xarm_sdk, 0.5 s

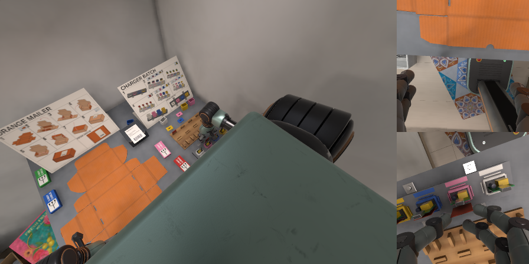R 343 -348 91, 1 0 -100, 27 96 0, 21, tips 0 -24 145, 12 22 147, -12 7 146. L 250 269 141, 0 0 -100, 0 -100 0, 126, tips 0 75 145, 12 -74 147, -12 -74 147. Base. Camera 98 -47 817, 36 -35 -86, -69 -72 0
right.set_servo_cartesian([343.5, -348.3, 90.5, 179.9, 0.4, 164.5])
right.set_gripper_position(141)
right.move_thumb(0.0, -24.0, 145.1)
right.move_index(11.5, 21.6, 147.0)
right.move_middle(-11.5, 6.5, 146.2)
left.set_servo_cartesian([249.6, 269.0, 141.1, -180.0, 0.0, 0.0])
left.set_gripper_position(850)
left.move_thumb(0.0, 75.1, 145.4)
left.move_index(11.5, -74.1, 146.5)
left.move_middle(-11.5, -74.1, 146.5)
base.move(0.0, 0.0, 0.0)

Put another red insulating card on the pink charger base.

right.set_servo_cartesian([340.1, -348.5, 84.8, 179.8, -0.9, 164.0])
right.set_gripper_position(132)
right.move_thumb(0.0, -23.1, 145.2)
right.move_index(11.5, 20.1, 146.6)
right.move_middle(-11.5, 7.0, 146.4)
left.set_servo_cartesian([250.1, 269.2, 140.9, -180.0, 0.0, 0.0])
